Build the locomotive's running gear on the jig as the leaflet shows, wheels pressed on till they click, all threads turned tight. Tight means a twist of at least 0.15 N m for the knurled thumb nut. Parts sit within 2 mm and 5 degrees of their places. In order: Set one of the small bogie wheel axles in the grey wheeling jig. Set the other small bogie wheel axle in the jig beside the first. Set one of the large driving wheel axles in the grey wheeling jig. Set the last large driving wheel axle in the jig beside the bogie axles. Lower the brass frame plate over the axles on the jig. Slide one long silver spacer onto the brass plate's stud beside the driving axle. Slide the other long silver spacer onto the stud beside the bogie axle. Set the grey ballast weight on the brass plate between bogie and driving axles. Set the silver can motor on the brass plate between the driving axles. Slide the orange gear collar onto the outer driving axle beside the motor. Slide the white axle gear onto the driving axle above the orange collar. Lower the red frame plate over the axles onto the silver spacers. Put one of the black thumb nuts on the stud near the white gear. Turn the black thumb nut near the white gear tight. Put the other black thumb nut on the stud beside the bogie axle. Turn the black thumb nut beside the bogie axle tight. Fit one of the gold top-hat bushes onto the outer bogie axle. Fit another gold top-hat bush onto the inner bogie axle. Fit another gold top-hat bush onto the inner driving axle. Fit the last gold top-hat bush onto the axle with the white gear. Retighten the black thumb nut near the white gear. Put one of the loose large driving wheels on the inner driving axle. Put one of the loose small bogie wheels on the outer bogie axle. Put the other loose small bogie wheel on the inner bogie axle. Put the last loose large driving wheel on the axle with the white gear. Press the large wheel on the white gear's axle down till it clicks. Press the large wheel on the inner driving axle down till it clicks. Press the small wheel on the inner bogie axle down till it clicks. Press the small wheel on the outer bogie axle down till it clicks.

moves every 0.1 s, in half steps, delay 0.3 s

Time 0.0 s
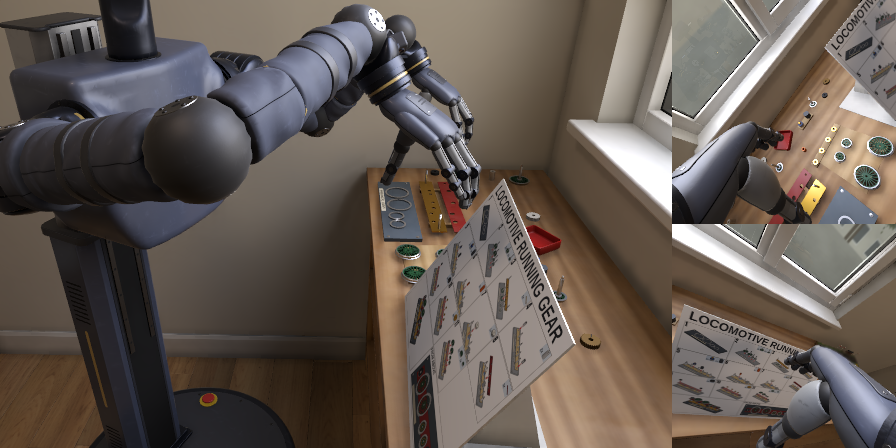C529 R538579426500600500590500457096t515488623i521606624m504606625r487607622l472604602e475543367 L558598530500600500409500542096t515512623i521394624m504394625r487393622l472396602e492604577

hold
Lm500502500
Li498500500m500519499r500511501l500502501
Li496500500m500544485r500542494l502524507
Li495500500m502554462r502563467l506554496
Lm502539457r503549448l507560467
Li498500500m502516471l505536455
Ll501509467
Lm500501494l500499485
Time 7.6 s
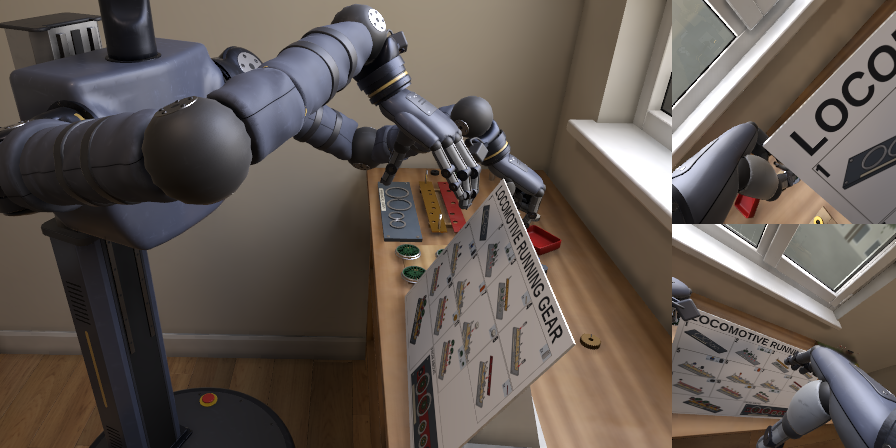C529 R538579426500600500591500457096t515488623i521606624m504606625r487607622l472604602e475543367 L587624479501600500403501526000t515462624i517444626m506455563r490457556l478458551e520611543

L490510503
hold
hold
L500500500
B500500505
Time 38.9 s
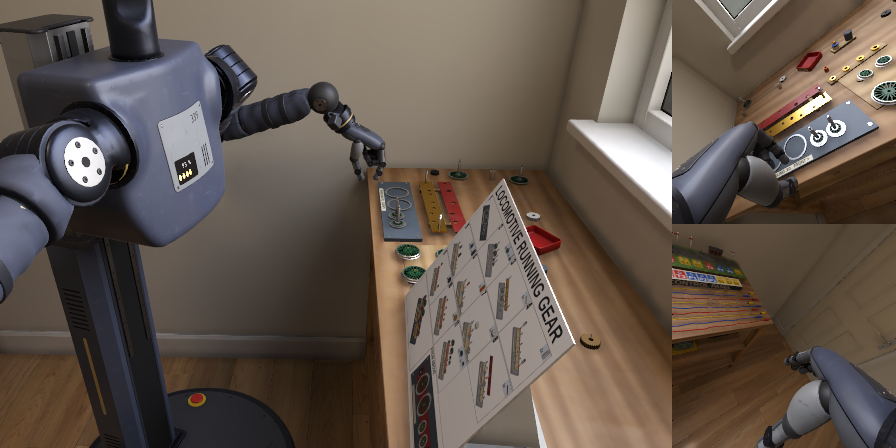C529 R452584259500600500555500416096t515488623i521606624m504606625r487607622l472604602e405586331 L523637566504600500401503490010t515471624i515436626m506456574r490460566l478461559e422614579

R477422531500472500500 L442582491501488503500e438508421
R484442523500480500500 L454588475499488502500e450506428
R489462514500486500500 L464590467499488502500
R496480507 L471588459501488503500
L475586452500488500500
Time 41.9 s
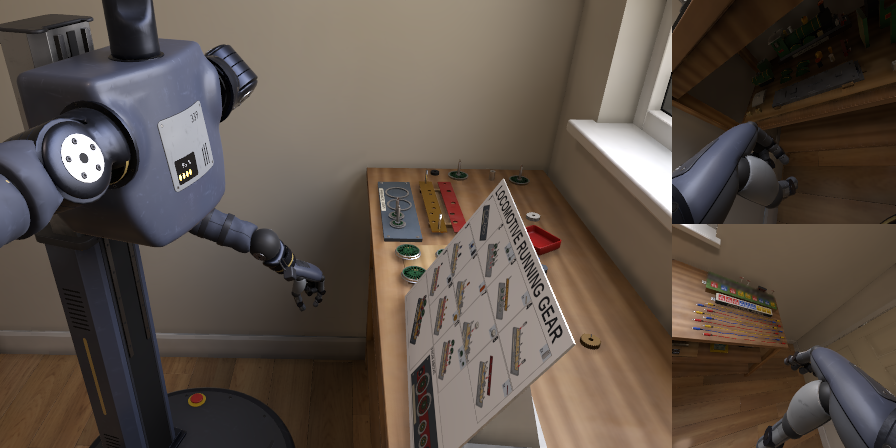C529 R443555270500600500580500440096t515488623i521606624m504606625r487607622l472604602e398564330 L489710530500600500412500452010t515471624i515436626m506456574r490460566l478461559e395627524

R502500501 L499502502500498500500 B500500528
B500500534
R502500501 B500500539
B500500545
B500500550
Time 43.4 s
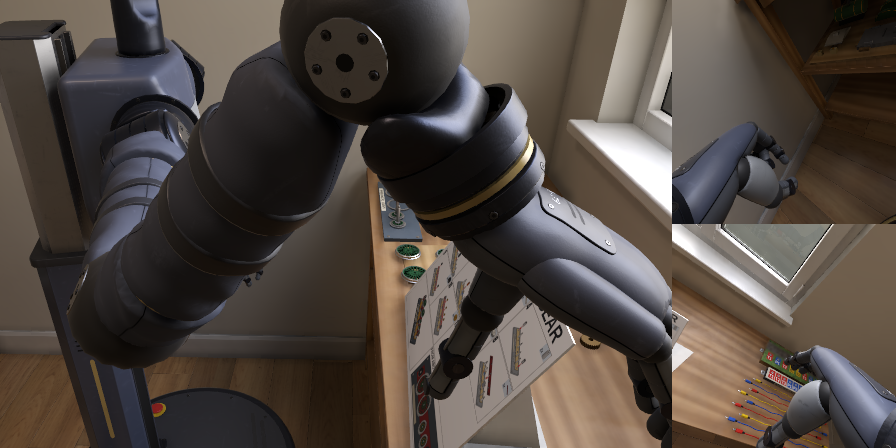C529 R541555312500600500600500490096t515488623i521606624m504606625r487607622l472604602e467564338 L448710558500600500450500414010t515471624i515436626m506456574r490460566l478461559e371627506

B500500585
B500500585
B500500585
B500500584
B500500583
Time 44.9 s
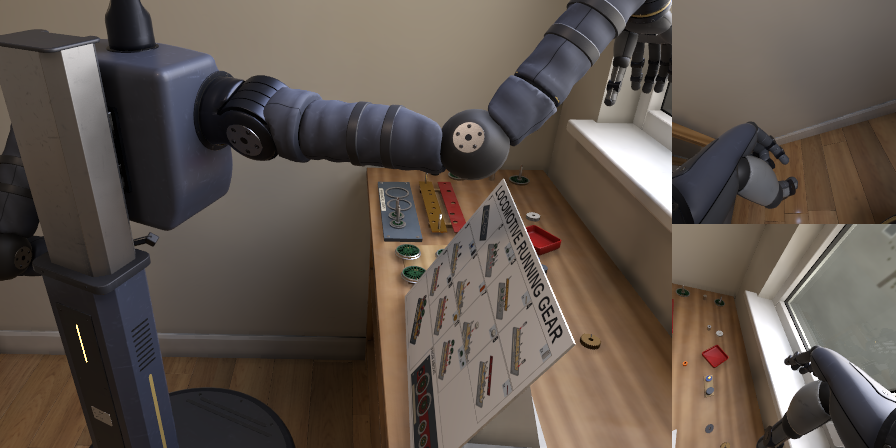C529 R618555470500600500569500572096t515488623i521606624m504606625r487607622l472604602e552564428 L366710548500600500537500407010t515471624i515436626m506456574r490460566l478461559e360627455

L502500501 B500500542
B500500536
R501500498 B500500531
B500500525
B500500519
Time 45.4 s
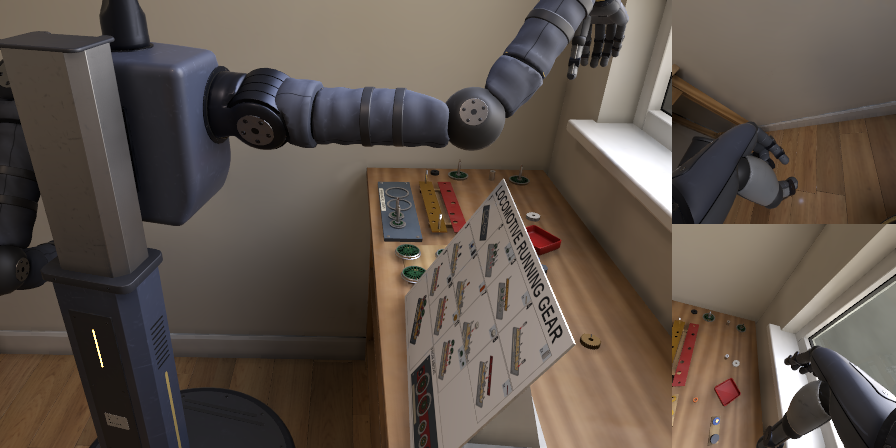C529 R614555506500600500554500584096t515488623i521606624m504606625r487607622l472604602e557564455 L352710537500600500554500416010t515471624i515436626m506456574r490460566l478461559e364627444

R500500497500502500500 B500500512
R501500496 B500500506
L502498501 B505500501
B516500499
L500500503 B530500499
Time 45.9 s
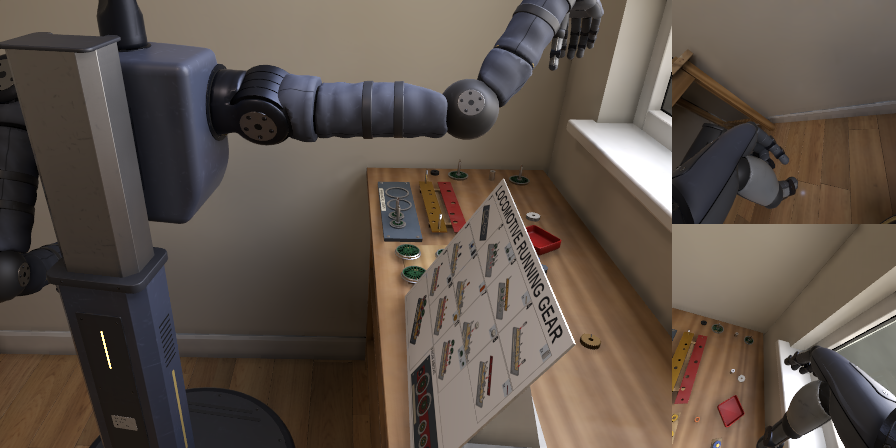C529 R611555521500600500549500587096t515488623i521606624m504606625r487607622l472604602e558564467 L347710532500600500560500420010t515471624i515436626m506456574r490460566l478461559e366627439

B542500500
B552500500
B558500500
B561500499
B559500499
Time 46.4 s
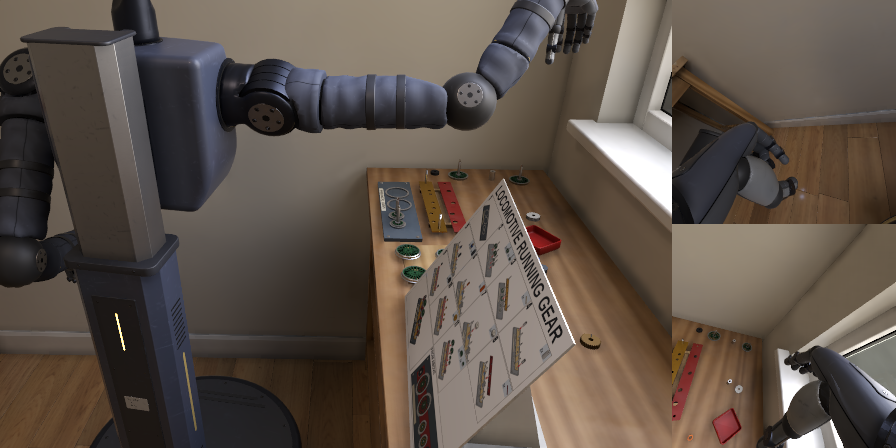C529 R613555535500600500549500587096t515488623i521606624m504606625r487607622l472604602e560564479 L350710546500600500560500420010t515471624i515436626m506456574r490460566l478461559e368627450

B554500500
B545500500
B534500500
B521500500
hold
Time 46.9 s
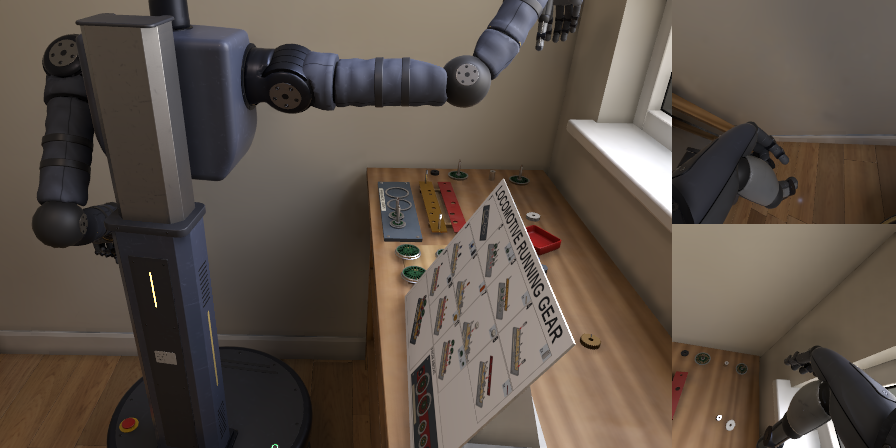C529 R618556566500600500549500587096t515488623i521606624m504606625r487607622l472604602e565564510 L355710577500600499560499420010t515471624i515436626m506456574r490460566l478461559e373627482

hold
hold
hold
hold
hold
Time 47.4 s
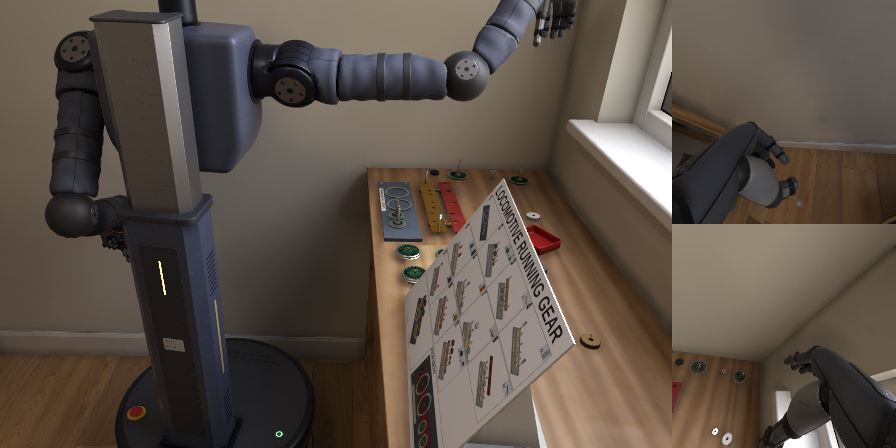C529 R619555573500600500549500587096t515488623i521606624m504606625r487607622l472604602e566564520 L356710584500600500560500420010t515471624i515436626m506456574r490460566l478461559e375628492

hold
hold
hold
hold
E497500
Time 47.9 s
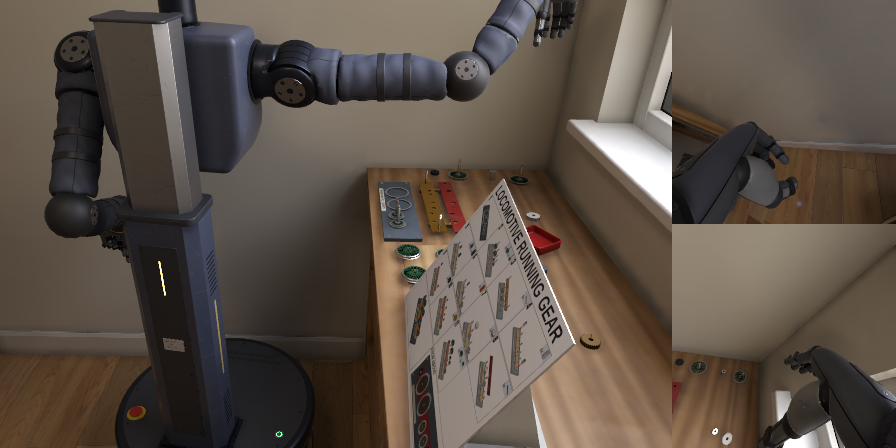C529 R619555573500600500549500587096t515488623i521606624m504606625r487607622l472604602e566564520 L356710584500600500560500420010t515471624i515436626m506456574r490460566l478461559e375627491

E485500
E463500
E436500
E408500
E382500
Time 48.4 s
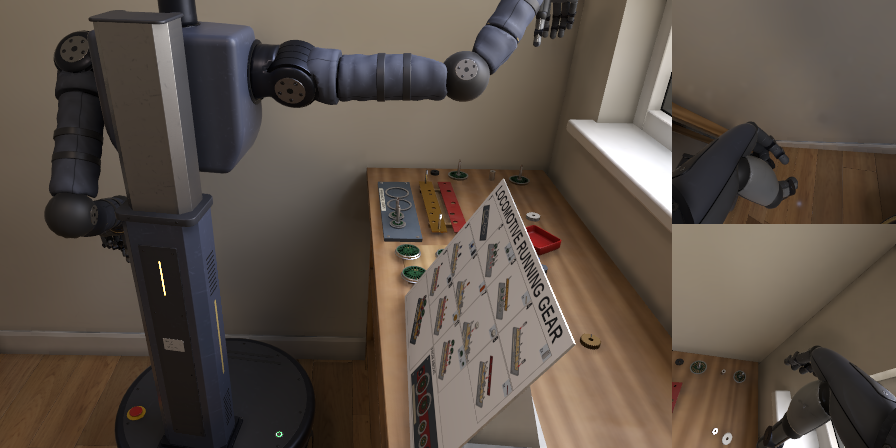C529 R619555573500600500549500587096t515488623i521606624m504606625r487607622l472604602e566564520 L356710584500600500560500420010t515471624i515436626m506456574r490460566l478461559e375627491

E361500
E345500
E334500
E329500
E331500
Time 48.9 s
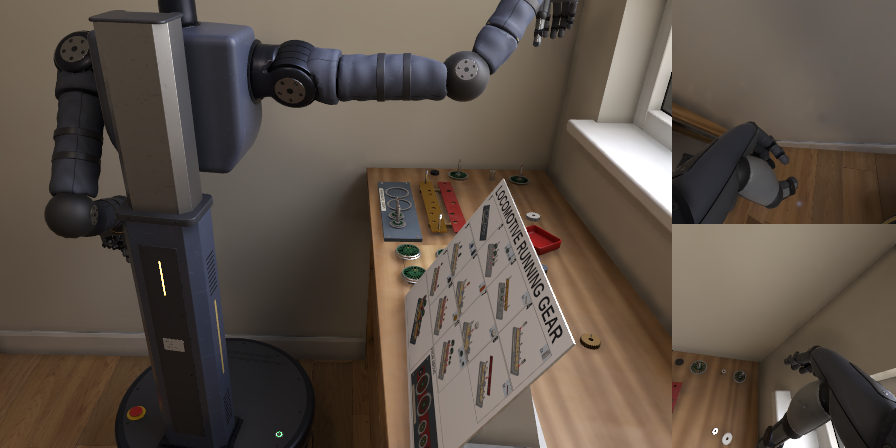C529 R619555573500600500549500587096t515488623i521606624m504606625r487607622l472604602e566564520 L356710584500600500560500420010t515471624i515436626m506456574r490460566l478461559e375627492

E339500
E353500
E372500
E396500
E423500
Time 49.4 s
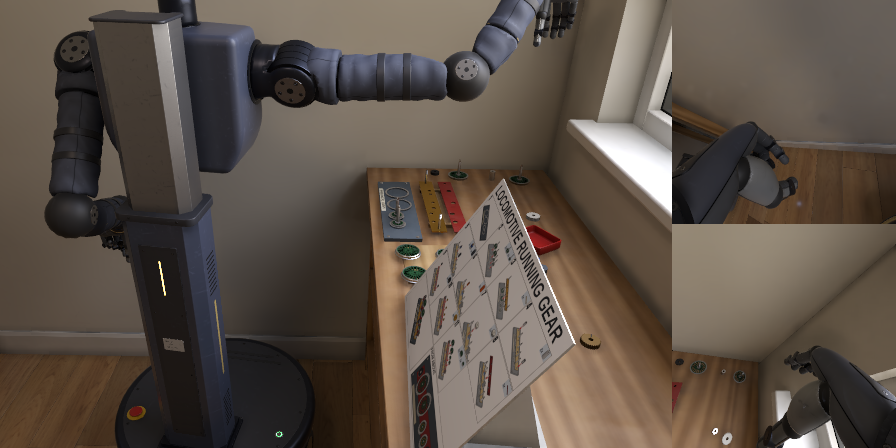C529 R619555573500600500549500587096t515488623i521606624m504606625r487607622l472604602e566564520 L356710584500600500560500420010t515471624i515436626m506456574r490460566l478461559e375627492

E453500
hold
hold
hold
hold
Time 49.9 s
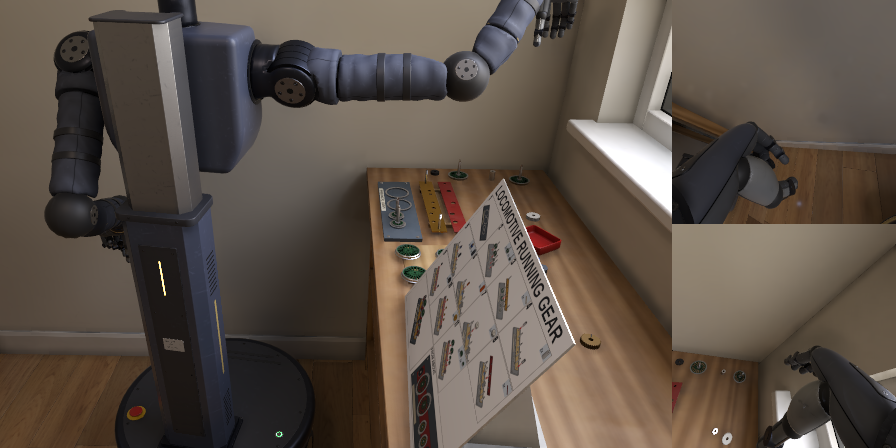C529 R619555573500600500549500587096t515488623i521606624m504606625r487607622l472604602e566564520 L356710584500600500560500420010t515471624i515436626m506456574r490460566l478461559e375627491

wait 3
Ri499500500m500496500
Ri498500500m500476497r500484501l500495502
Ri496500500m501450480r500456492l502471507
Ri495500500m502447456r502439465l506443491
Rm502468458r503455448l507443463
Rm501489476l504470455
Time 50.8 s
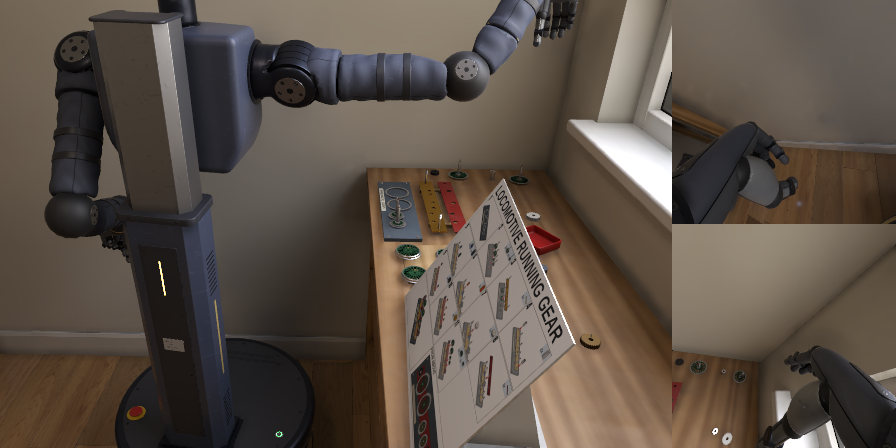C529 R619555573500600500549500587096t515488623i520606624m504597625r488602622l472603603e566564520 L356710584500600500560500420010t515471624i515436626m506456574r490460566l478461559e375627491

Rl500494469
Rm500499495l500500491
Rt500502501i500498501r500501496l501501496
R501512504500502500500t500510501i500489501
R503526513500504500500t500512501i500488501
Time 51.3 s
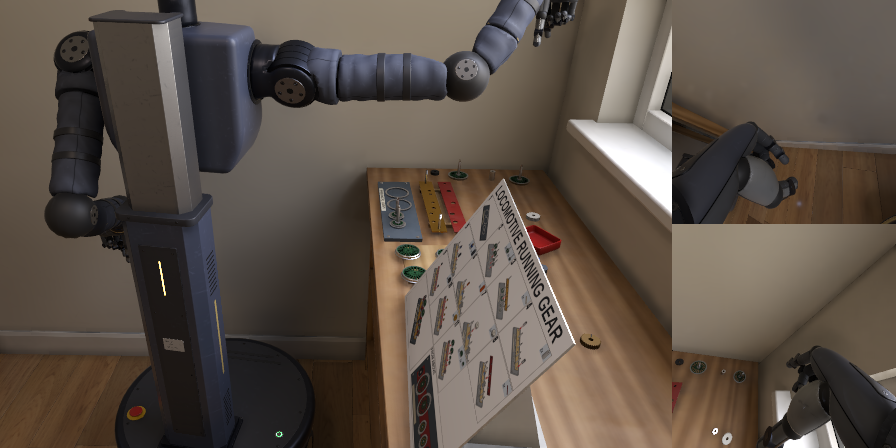C529 R619555573500600500549500587071t515488623i515604624m506544579r490540570l478538564e566564520 L356710584500600500560500420010t515471624i515436626m506456574r490460566l478461559e375627491

R509550525500508500500t500513501i500489500
R512572534500510500500i500490500
R515586539500512500500i500489500
R515590541500514500500t500503498i500489500
R513590542500514500500t500508499i500489499
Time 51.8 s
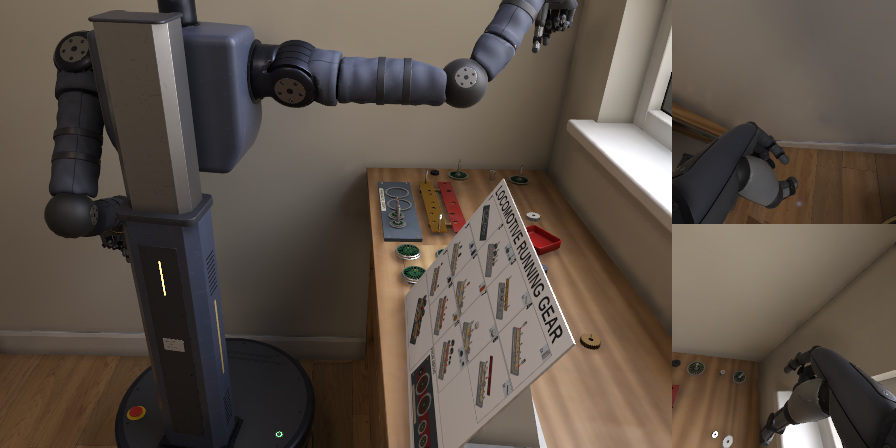C529 R620561576500600500552500586052t515500626i515591626m506543575r490540567l479539560e566570522 L356710584500600500560500420010t515471624i515436626m506456574r490460566l478461559e375627492

R513590542500514500500t500510500i500488500
R515590543500514500500t500511500i500489500
R515592541500514500500t500511500i500495500
R515592541500514498500t500510500i500496500e486542507
R515590543500514498500t500510500
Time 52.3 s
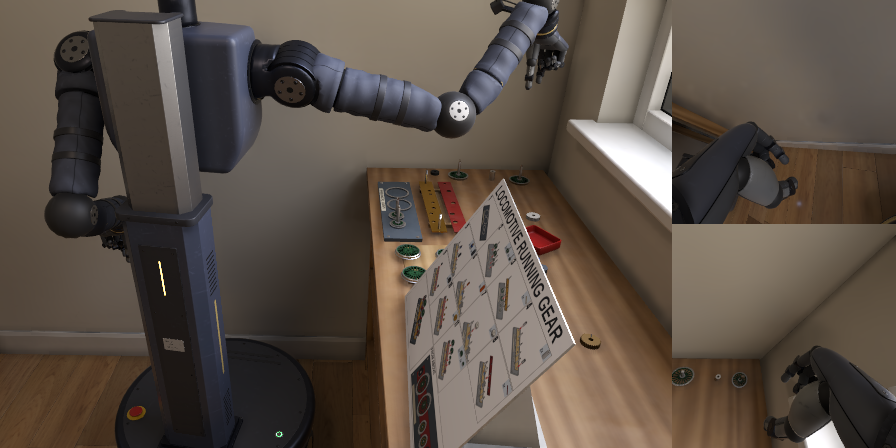C529 R624585587500600500562500579032t515511624i515573625m506543574r490540567l479539560e564588529 L356710584500600500560500420010t515471624i515436626m506456574r490460566l478461559e375627491

R515590543500514500500t500508498i501488497m500500499r500500499l500500499
R515590543500514500500t500501500i500499500m500501500l500499500
R515592541500514500500t500506499i500495499m500501500
R513590540500514498500t502521494i503483493m500500498r500500498l500500498
R513588540500514498500t499501500i499504500m500499500r500500501l500501500
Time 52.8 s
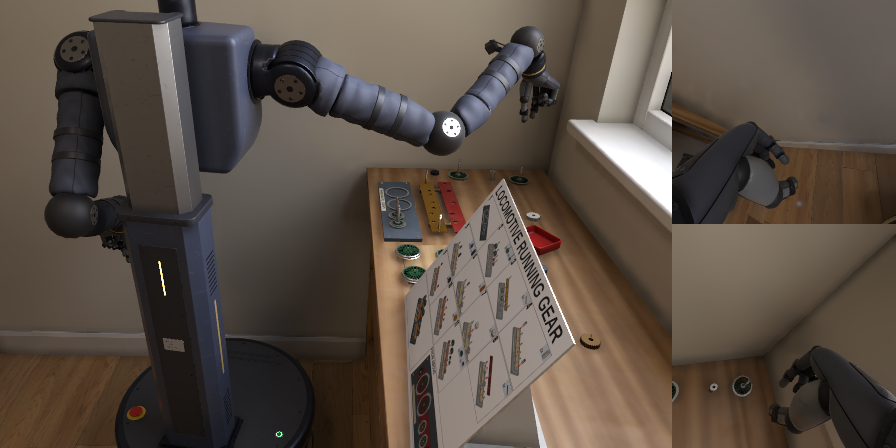C529 R628611598500600500572500570011t515527624i516563625m506543574r490540566l479540560e561598532 L356710584500600500560500420010t515471624i515436626m506456574r490460566l478461559e375627491

R512584536502512499500t499493502r500500501l500500501
R509566525500510498500t499490503m500500501l500500501
R505546514500508500500i499504501
R501522506
R500508500
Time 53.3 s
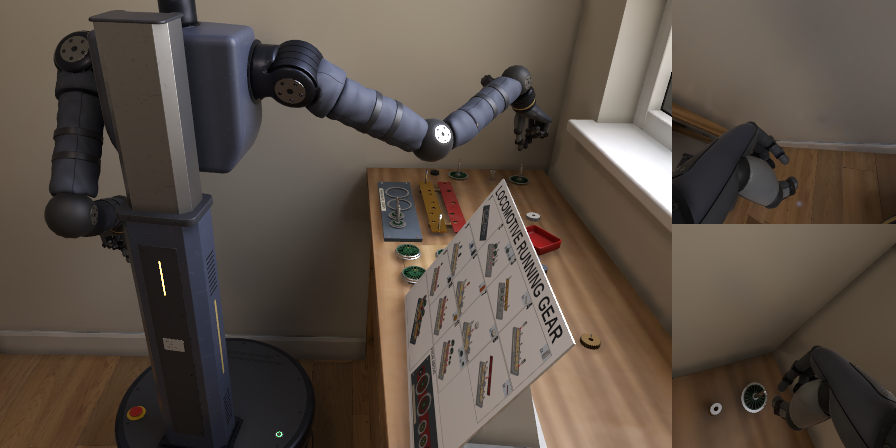C529 R632635609500600500580500560005t515532623i516561624m506543574r490540566l479539559e557605541 L356710584500600500560500420010t515471624i515436626m506456574r490460566l478461559e375627491

hold
hold
R502510500
R506524501
R503544503
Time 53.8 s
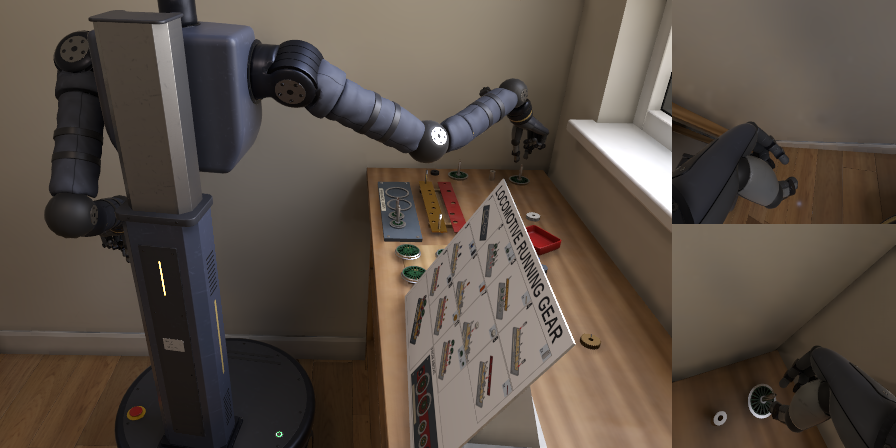C529 R633642611500600500582500557011t515528624i515565625m506544574r490540566l479539560e555607543 L356710584500600500560500420010t515471624i515436626m506456574r490460566l478461559e375627491

R501556502
R500550500
R500532498500500498500
R498516500
hold
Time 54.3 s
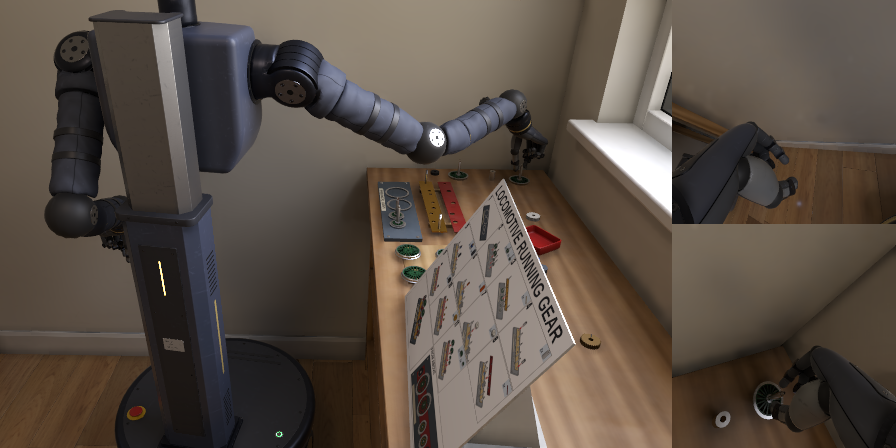C529 R633650611499600500582500557011t515528624i515565625m506544574r490540566l479539560e554608545 L356710584500600500560500420010t515471624i515436626m506456574r490460566l478461559e375627491

R500500500
hold
Rt500505500i500497500
Rt500506500i500496500
R500498502i501496500
Rt500505500i501496500
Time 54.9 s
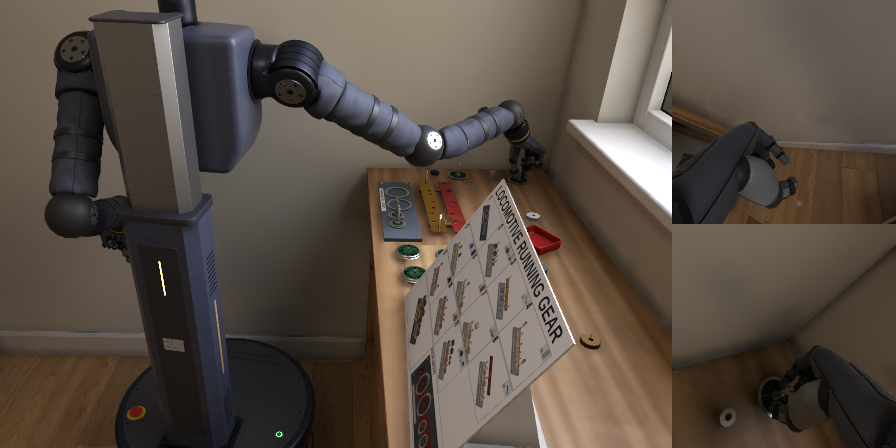C529 R633655611500600500582500557011t515528625i515565625m506544574r490540566l479539560e553610545 L356710584500600500560500420010t515471624i515436626m506456574r490460566l478461559e375627492

Rt500505500i500496500
Rt500505500i500496500
Rt500505500i500496500
Rt500501500i500499500
Rt500505498i501495498m500500499r500500499l500500499
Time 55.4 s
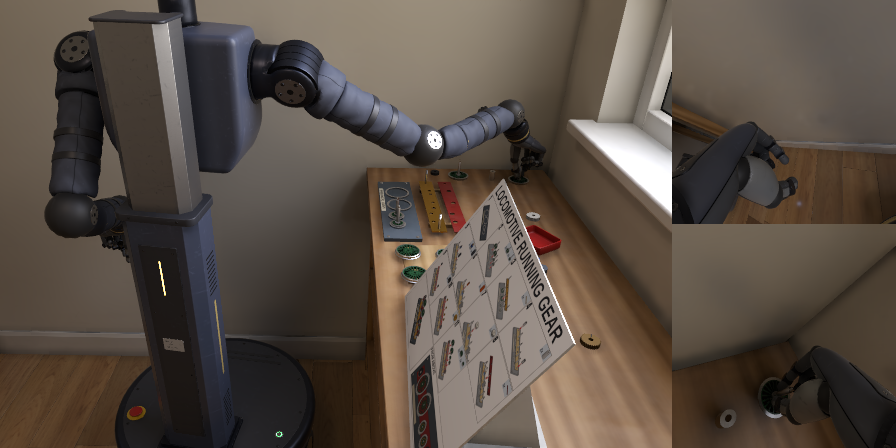C529 R633655611500600500582500557000t515537625i516558625m506544574r490540566l479539560e553610545 L356710584500600500560500420010t515471624i515436626m506456574r490460566l478461559e375627491

Rt501510496i502491496m500500497r500500497l501500497
Rt501511496i502491497
Ri501491497m500500497r500500497l501501497
Rt501508498i501492498m500500497r500500497
Rt500505499i500495499m500500497r500500497l500500498
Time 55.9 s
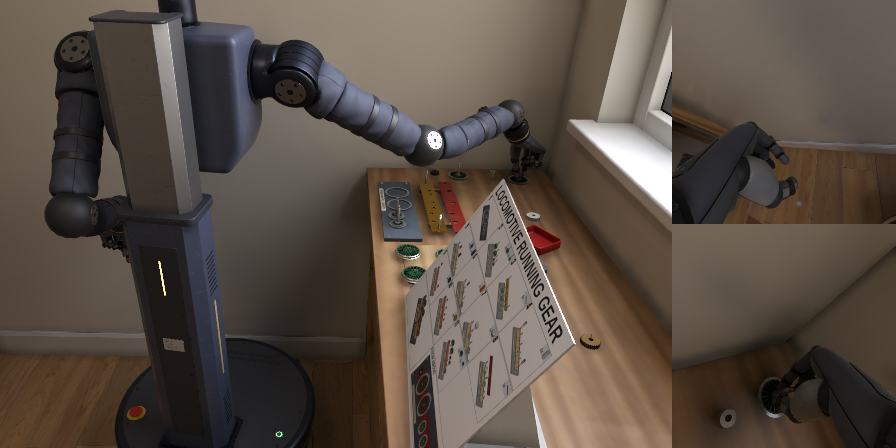C529 R633655611500600500582500557000t515539624i516557625m506544572r490540564l479539558e553610545 L356710584500600500560500420010t515471624i515436626m506456574r490460566l478461559e375627491

Rt500504499i500496499m500500497r500500497l500500498
Rr500501498
Rt501505498
Rr499501500
hold
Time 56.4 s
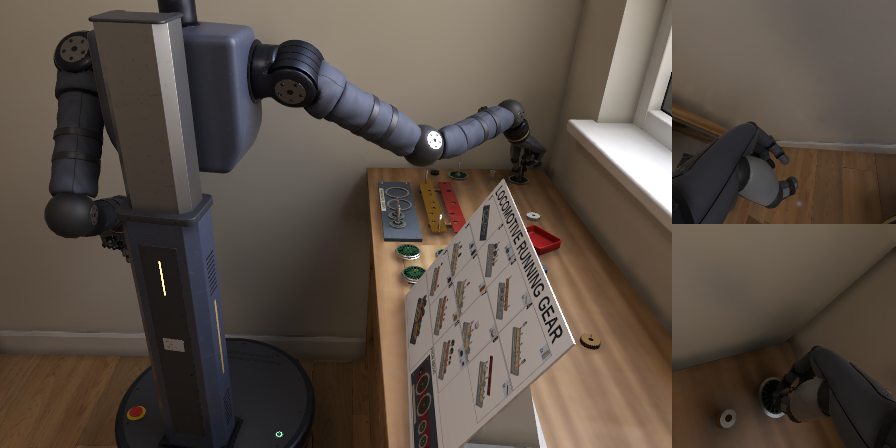C529 R633655611500600500582500557000t515538625i516557626m506544567r491540560l479540554e553610545 L356710584500600500560500420010t515471624i515436626m506456574r490460566l478461559e375627491

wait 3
R498498500 L500496500
R498488500e500488500 L500488500e500488500
R500474500e500472502 L500474500e500472500
R500460500e500460502 L500462500e500462500
R498450500e502456500 L498452500e499456498
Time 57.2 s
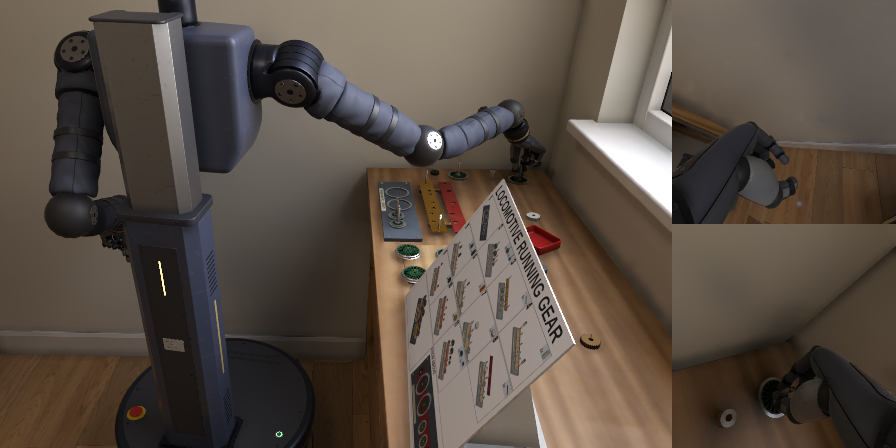C529 R633655611500600500582500557000t515538624i516557626m506544567r490541560l479540554e553610545 L356709584500600500560500420010t515471624i515436626m506456574r490460566l478461559e375627491

R500444500e502454499 L498448500e499454496
R500450500e502456500 L500452500e500456498
R500458500e500458500 L500458500e500458500
R500460500e500458500 L500460500e500458500
R500456500e500458500 L500458500e500458500
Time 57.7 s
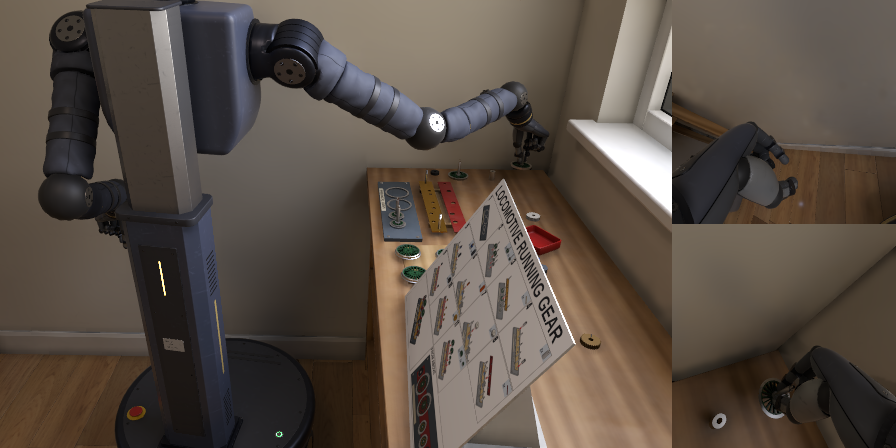C529 R633642611500600500582500557000t515538624i516557626m506544567r490541560l479540554e553600545 L356697584500600500560500420010t515471624i515436626m506456574r490460566l478461559e374617491

R500458500e500458500 L500458500e500458500
R500460500e500458500 L500462500e500460500
R498460500e500460500 L500462500e500460500
R498458500e500460500 L500460500e500460500
R500460500e500458500 L498460500e500458500
